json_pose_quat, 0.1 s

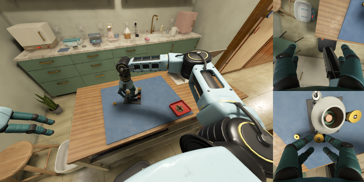R 509 -176 116, 0 0 -100, -57 -82 0, 28, tips 19 -22 131, 19 22 131, -19 20 131, -19 -20 131. L 352 213 296, 0 0 -100, 0 -100 0, 112, tips 19 66 131, 19 -66 131, -19 -66 131, -19 66 131. Base. Head -28 47. Camera 124 -38 578, 60 -33 -73, -47 -88 0
{"right": {"position": [0.509, -0.176, 0.116], "rotation": [0.001, 0.954, -0.298, 0.003], "gripper": 0.028, "thumb": [0.019, -0.022, 0.131], "index": [0.019, 0.022, 0.131], "middle": [-0.019, 0.020, 0.131], "ring": [-0.019, -0.020, 0.131]}, "left": {"position": [0.352, 0.213, 0.296], "rotation": [0.000, 1.000, 0.000, -0.001], "gripper": 0.112, "thumb": [0.019, 0.066, 0.131], "index": [0.019, -0.066, 0.131], "middle": [-0.019, -0.066, 0.131], "ring": [-0.019, 0.066, 0.131]}, "base": [0.000, 0.000, 0.000], "head": [-0.494, 0.812]}

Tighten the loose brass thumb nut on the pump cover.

{"right": {"position": [0.506, -0.184, 0.117], "rotation": [0.000, 0.997, -0.072, 0.002], "gripper": 0.029, "thumb": [0.019, -0.023, 0.131], "middle": [-0.019, 0.022, 0.131], "ring": [-0.019, -0.022, 0.131]}, "left": {"position": [0.352, 0.213, 0.295]}, "head": [-0.491, 0.812]}
